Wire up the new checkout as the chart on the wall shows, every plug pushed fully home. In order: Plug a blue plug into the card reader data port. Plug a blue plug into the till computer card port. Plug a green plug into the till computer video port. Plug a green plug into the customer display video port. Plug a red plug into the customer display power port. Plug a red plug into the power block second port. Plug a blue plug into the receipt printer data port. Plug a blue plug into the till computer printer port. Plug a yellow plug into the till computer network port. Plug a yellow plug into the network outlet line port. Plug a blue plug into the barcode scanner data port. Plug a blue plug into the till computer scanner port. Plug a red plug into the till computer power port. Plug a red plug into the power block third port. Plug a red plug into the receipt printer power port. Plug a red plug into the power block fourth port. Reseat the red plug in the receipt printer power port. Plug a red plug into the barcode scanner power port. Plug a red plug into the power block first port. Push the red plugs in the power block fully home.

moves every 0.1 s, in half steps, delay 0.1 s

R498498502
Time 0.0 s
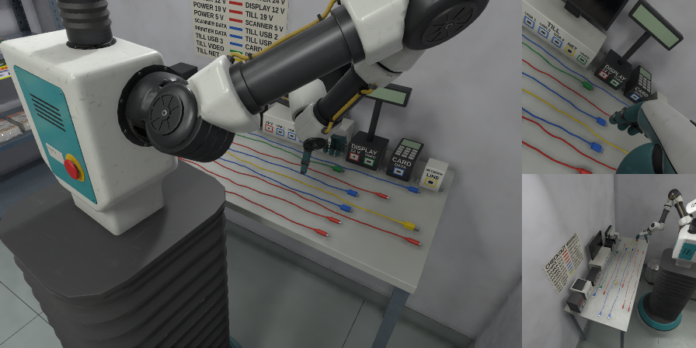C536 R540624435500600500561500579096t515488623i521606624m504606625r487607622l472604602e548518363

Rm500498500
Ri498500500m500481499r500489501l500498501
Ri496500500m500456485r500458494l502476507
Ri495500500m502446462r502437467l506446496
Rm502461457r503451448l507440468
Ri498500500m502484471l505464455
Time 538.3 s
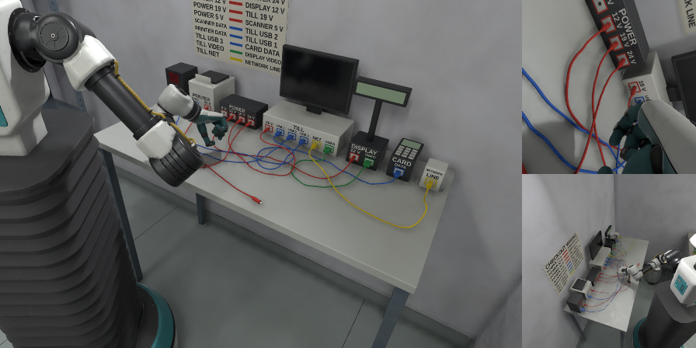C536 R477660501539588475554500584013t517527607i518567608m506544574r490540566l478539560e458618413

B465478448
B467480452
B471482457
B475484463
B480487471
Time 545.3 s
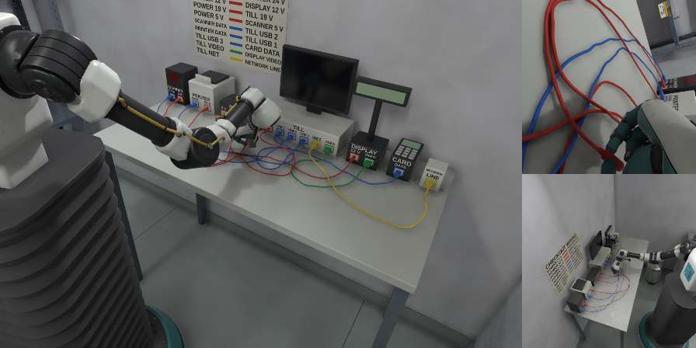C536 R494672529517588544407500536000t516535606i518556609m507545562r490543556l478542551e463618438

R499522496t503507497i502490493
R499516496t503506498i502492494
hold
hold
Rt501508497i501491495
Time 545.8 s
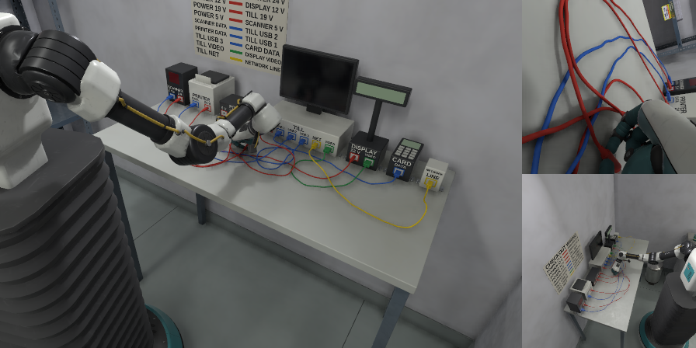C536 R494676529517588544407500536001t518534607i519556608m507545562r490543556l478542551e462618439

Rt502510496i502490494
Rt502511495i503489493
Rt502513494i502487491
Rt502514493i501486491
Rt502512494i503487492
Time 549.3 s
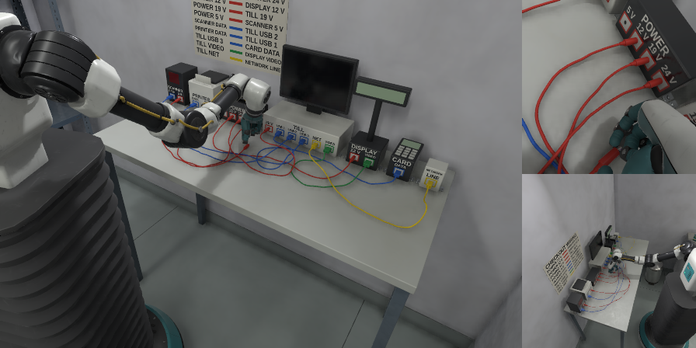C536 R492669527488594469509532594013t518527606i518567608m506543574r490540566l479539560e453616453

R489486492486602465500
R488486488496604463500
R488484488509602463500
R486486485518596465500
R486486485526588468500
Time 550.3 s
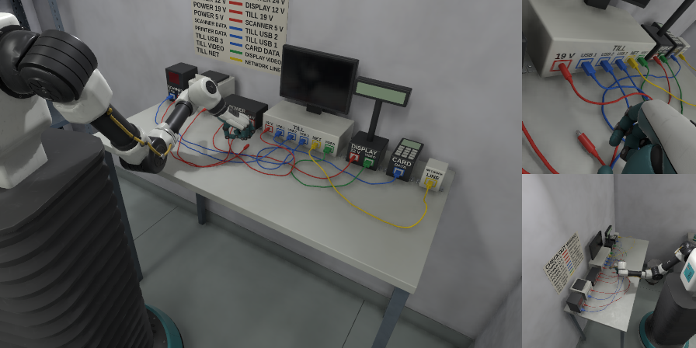C536 R488664523505599515599496490013t518527606i518567608m506543574r490540566l479539560e428631445

R492492488544542494500
R494494491544532494500
R494496491540524495500
R495496495523512498500
R496496497508504499500
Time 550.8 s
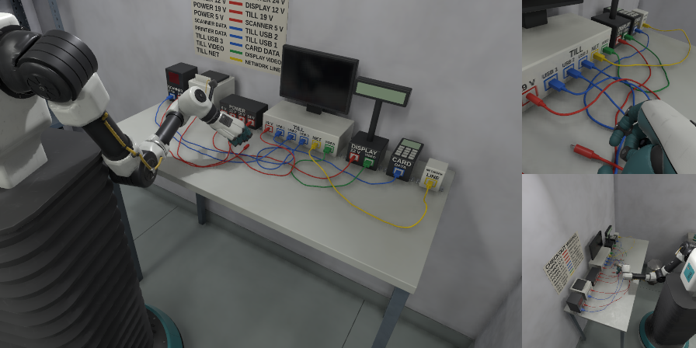C536 R487663522517589542593499464013t518527606i518567608m506543574r490540566l479539560e424635438

hold
hold
hold
hold
R496498497
R497498495
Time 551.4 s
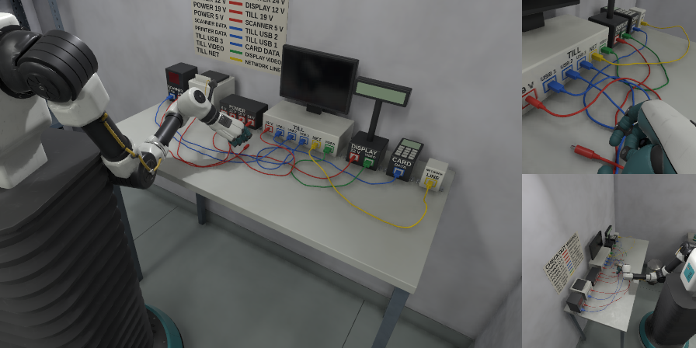C536 R487663522517589543593500464013t518527606i518567608m506543574r490540566l479539560e424636437

hold
hold
hold
R516522515
R534546528
R537552531500502500500
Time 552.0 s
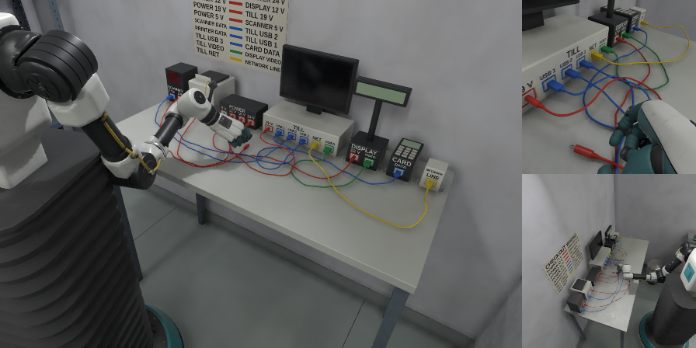C536 R489666523517589543593500464013t518527606i518567608m506543574r490540566l479539560e426635439

R528542523
R513530517
R505524509t500505500i500495500
R499512504
R498508500i501495500
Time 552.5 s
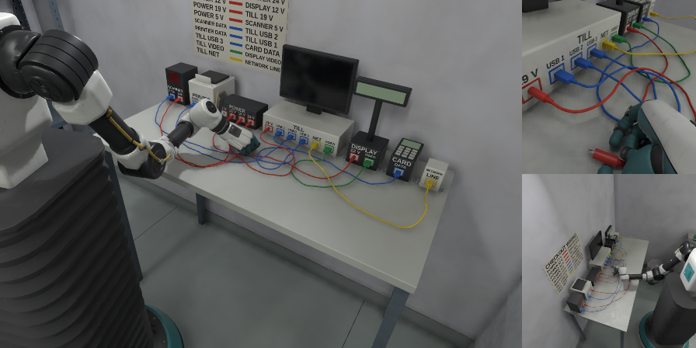C536 R494676528517589543593500463009t518529606i518564608m506543574r490540566l479539560e429632444

Rt500502500i501495500
Ri501495500
Rt500502500i500495500
Rt500503500i500495500
Rt500502500i500499500
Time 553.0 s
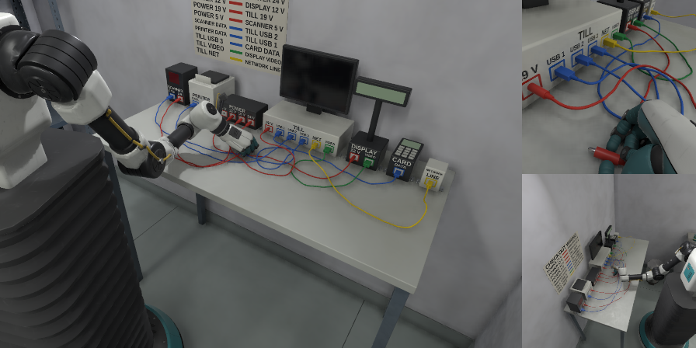C536 R494677528517589543593500463002t518533606i519558608m506543574r490540566l479539560e429632444

Rt500504498i501494497m500501500r500500499l500500499
Rt501510495i502489494m501500497r500500497l500500497
Rt502514492i503486491l501500497
Rm500500497r500500497
Rt501514493i503487492m500500497r500500497l501501498
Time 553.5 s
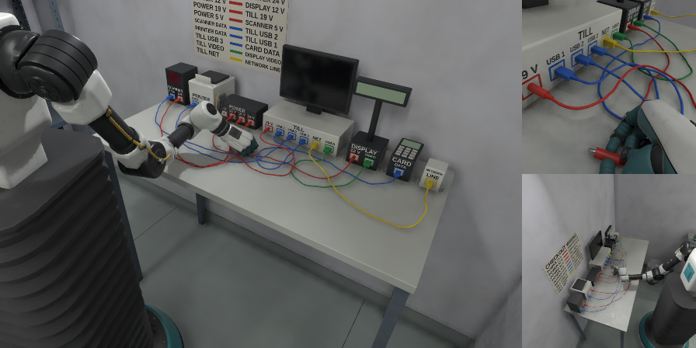C536 R494677528517589543593500463000t518535606i519556608m507543571r490540563l479539557e429632444

Rm500500497l501501498
Rm500500497r500500497l500500498
Ri503486492m500500497l500500498
Rm500500497r500501497l500500498
hold
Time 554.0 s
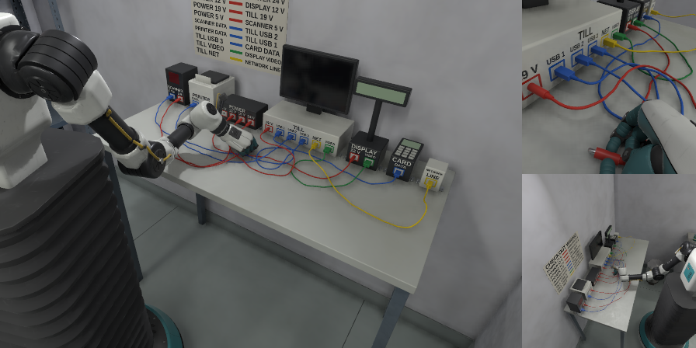C536 R494677528517589543593500463000t518535606i519556608m507543567r490540559l479540554e429632444

Rm500501498r500501498l500501498
hold
hold
Rm500501499r500501499l500501499
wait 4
R496476497
R499454494500502500500
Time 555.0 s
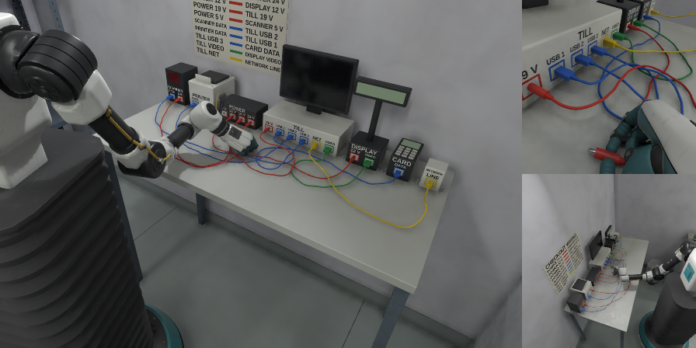C536 R494677528517589543593500463000t517535606i519556608m507545563r490542556l478542551e429632444

R503432482502510498500t502512494i503488493r500501500
R509428463500520498500t501508496i502491495
R512430443500528498500t501507497i502492496
R516442432500534500500t501509496i502491495
R521462418500538500500t501510495i501490494
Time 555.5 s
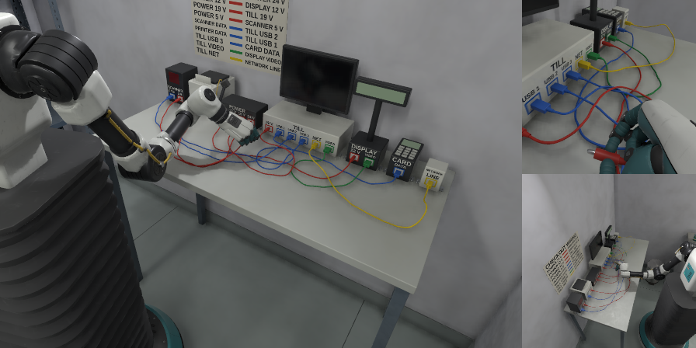C536 R497660518525588540585500447001t517535606i520556608m507545563r490543556l478542551e430633440

R524480409500538500500t501512494i501488493
R525498405500538498500t502513493i503487492
R524508409500536498500t502514492i503486491
R521522414500536498500
R519528428500532500500
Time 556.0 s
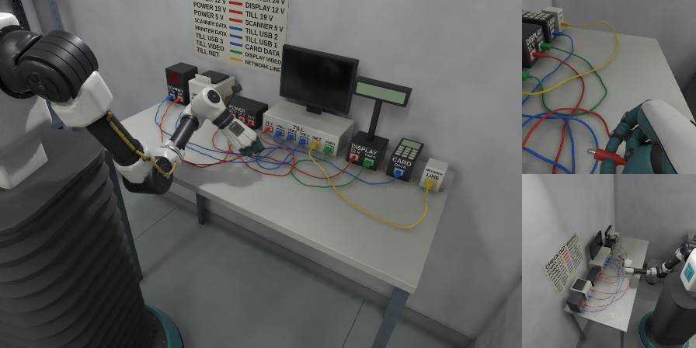C536 R504661495537588531564500423000t517535606i519555608m507545563r490543556l478542551e436636429

R510522455500520500500t502513493i502488493
Rt502508496i502492496
Rt502507497i501493497
R498496502498500500500i499493496
hold
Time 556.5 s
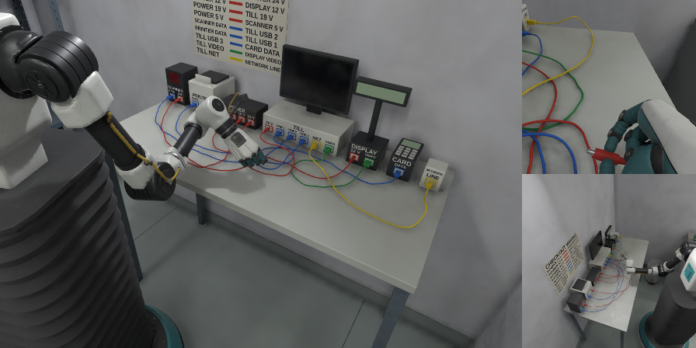C536 R505664489540588527556500417001t518535607i519555609m507545563r490543556l478542551e437637427

hold
hold
hold
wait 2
B504502508
B513505522
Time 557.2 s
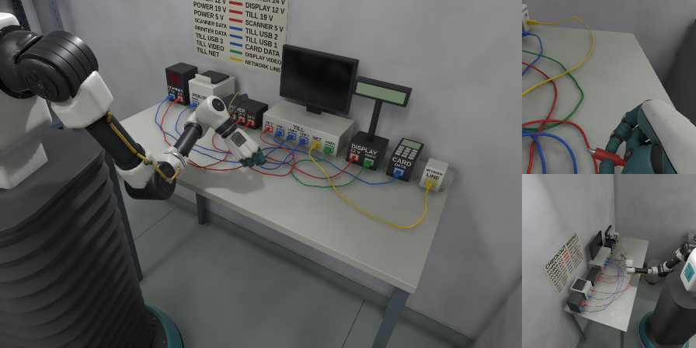C536 R505664489540588527557500418001t518534607i519555609m507545563r490543556l478542551e437636427

B522509539
B530513553
R496500509 B535516563
B538518568
B538518568
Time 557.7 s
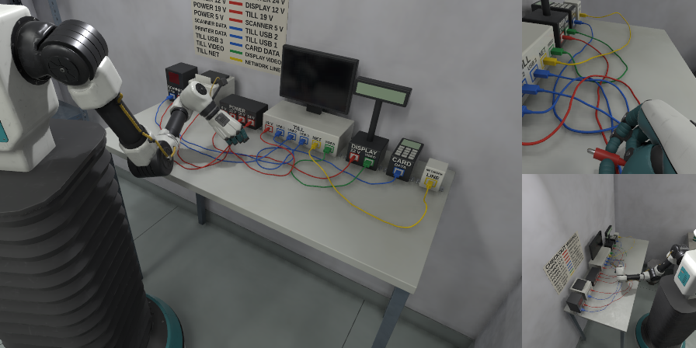C536 R483664533534588534572499431001t518534607i519555609m507545563r490543556l478542551e429637458

B536517564
B530514554
B523510541
B514506525
hold
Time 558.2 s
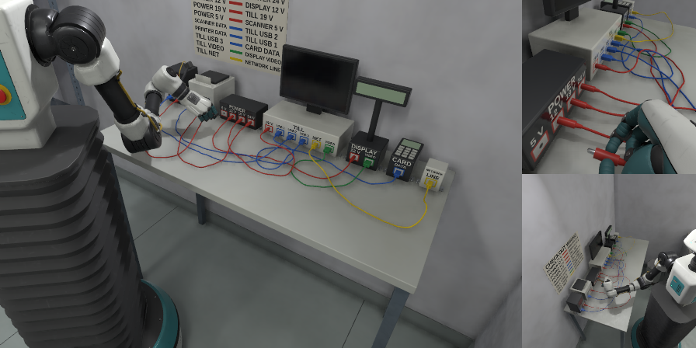C536 R457664566527588539583499444001t518534607i519555609m507545563r490543556l478542551e418637480

hold
hold
hold
hold
hold
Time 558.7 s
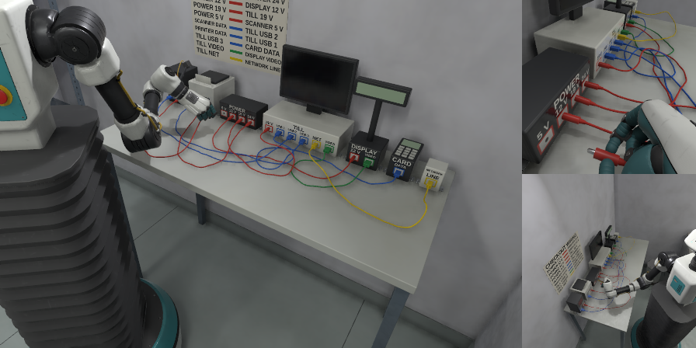C536 R457664566527588540583500445001t518534607i519555609m507545563r490543556l478542551e417637483

hold
hold
hold
R518510515
R535522535
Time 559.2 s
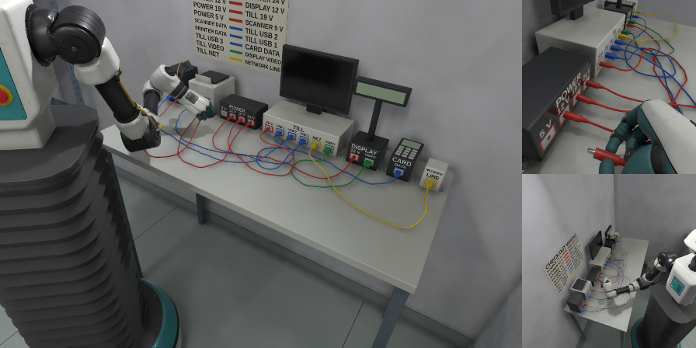C536 R458665567527588540583500445001t518534607i519555609m507545563r490543556l478542551e417636484

R541526542
R536522537t501509496i502492495
R526514527t500510495i502490494
R517504519500500500500t501511494i502489493
R506500509t501510495i502490494
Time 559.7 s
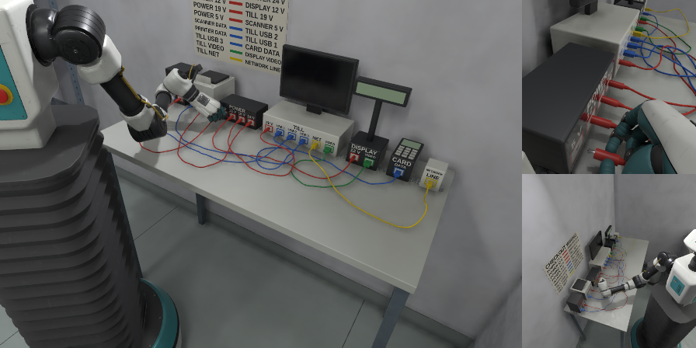C536 R466670576527588539583499444001t517535606i520555608m507545563r490543556l478542551e420632492

Rt501507497i500493496
hold
Ri500493496
hold
hold
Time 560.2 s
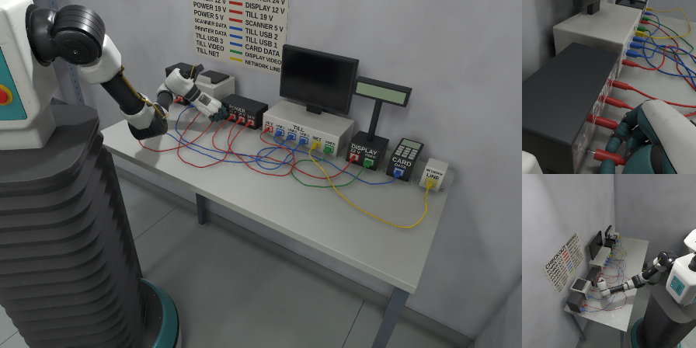C536 R467671576527588539583499444001t517534607i519555608m507545563r490543556l478542551e420632492

R500496502500506500500
R499496504498512502500
R501496506
R501496504500504500500
R503496505
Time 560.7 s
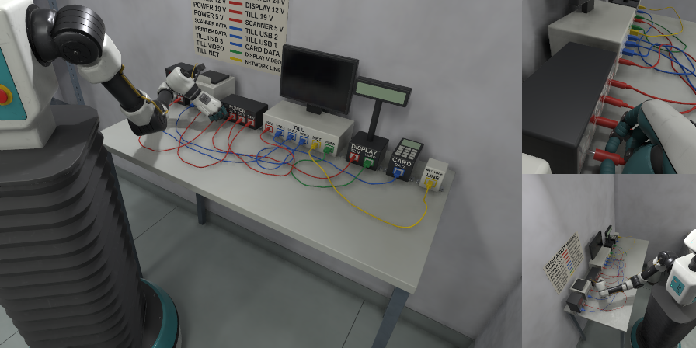C536 R467671577528589537580500440001t517534607i519555608m507545563r490543556l478542551e419630496

R503496505
hold
Rt502509495i501492495
Rt503510495i502491495
Rt503511494i502489494
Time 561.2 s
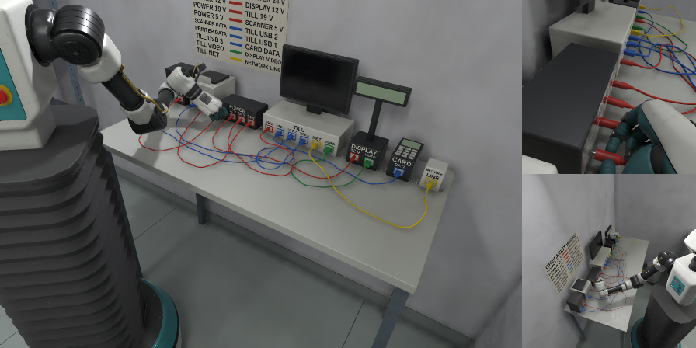C536 R468671578529588537580500440001t517535606i519555608m507545563r490543556l478542551e419629497

Rt503513494i502488493
Rt502514493i500486491
Rt503515492
hold
R502496500t504518489i504484489
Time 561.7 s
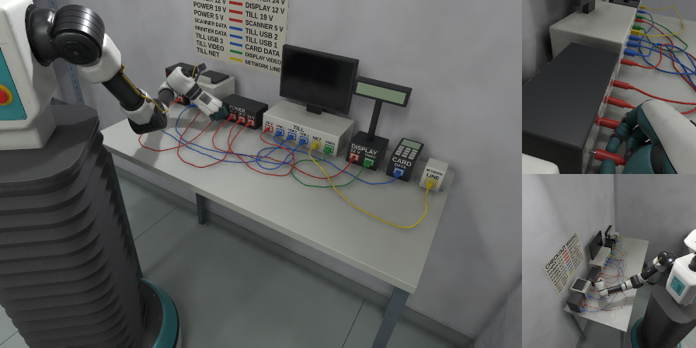C536 R467671578529588537580500440000t517535606i519555608m507545563r490543556l478542551e419629497

R504496503498498502500i504483488
R505494507498500502500t504519488i504482488
R506490509500502500500
R506490511500504500500
R506490509
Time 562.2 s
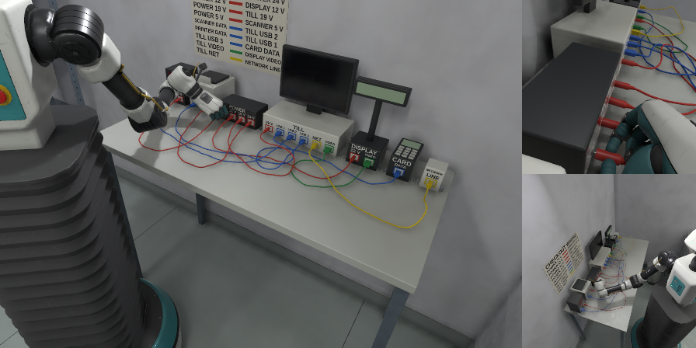C536 R468670579528589536579500439000t516535606i519555608m507545563r490543556l478542551e419628499

R506494509
R506500509
R505502509502500498500
R505502509
R505498509
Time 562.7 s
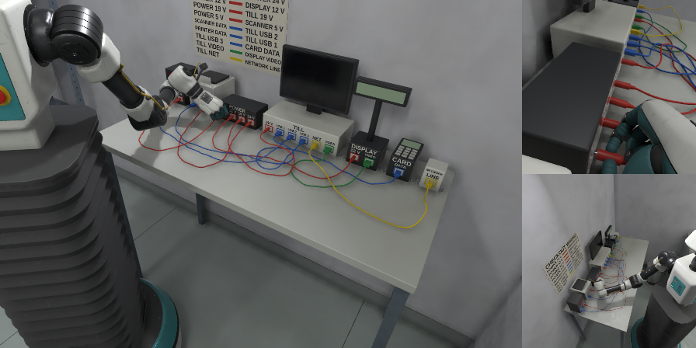C536 R468671579528589536579500439000t516535606i519555608m507545563r490543556l478542551e419628499

R504490511
R504486511
hold
R503494507
R503498507
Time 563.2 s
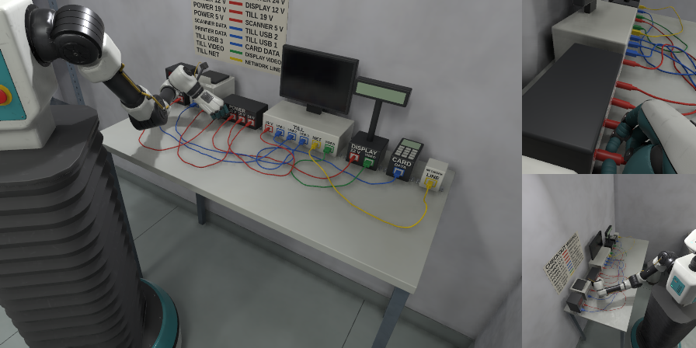C536 R469671580528589536579500439000t516535606i519555608m507545563r490543556l478542551e419627500

R503500507
R503500507
R505498509
R505492509
hold
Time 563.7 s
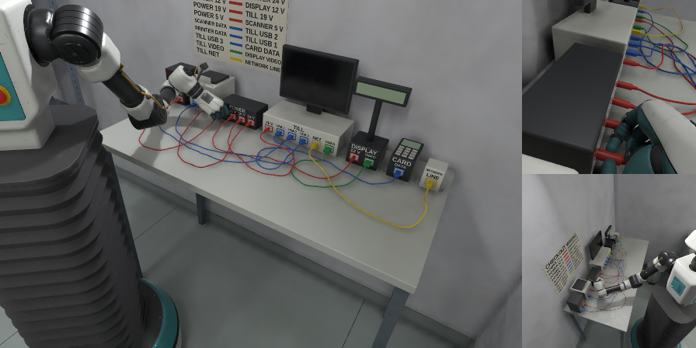C536 R469671580528589536579500439000t516535606i519555608m507545563r490543556l478542551e419627500

R506494509
hold
hold
R502496502
R497496495t505515492i503486491
